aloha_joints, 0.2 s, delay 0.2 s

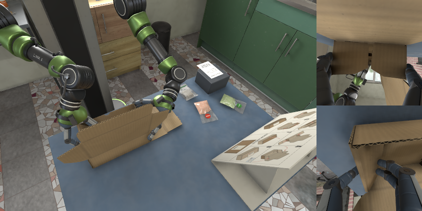R joints -29 -6 89 -41 -85 -46, 460 -114 55, 41 8 -91, 1 100 9, 33, tips 0 -26 145, 12 26 146, -12 22 146. L joints 12 4 56 86 -57 137, 472 88 49, -5 -90 -44, 100 -7 2, 126, tips 0 86 137, 12 -83 141, -12 -83 140. Torso joints 759. Base. Camera 852 -83 640, -53 36 -77, 53 85 3
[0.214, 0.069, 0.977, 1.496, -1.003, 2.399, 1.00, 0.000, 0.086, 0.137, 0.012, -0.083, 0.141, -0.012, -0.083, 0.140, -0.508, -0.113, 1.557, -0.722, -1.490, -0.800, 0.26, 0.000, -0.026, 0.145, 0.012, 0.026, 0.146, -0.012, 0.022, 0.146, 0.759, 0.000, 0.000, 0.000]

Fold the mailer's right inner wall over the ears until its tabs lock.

[0.212, 0.070, 0.972, 1.500, -1.003, 2.392, 1.00, 0.000, 0.053, 0.149, 0.012, -0.052, 0.151, -0.012, -0.053, 0.150, -0.510, -0.095, 1.493, -0.749, -1.489, -0.769, 0.14, 0.000, -0.016, 0.143, 0.012, 0.017, 0.144, -0.012, 0.017, 0.145, 0.759, 0.000, 0.000, 0.000]
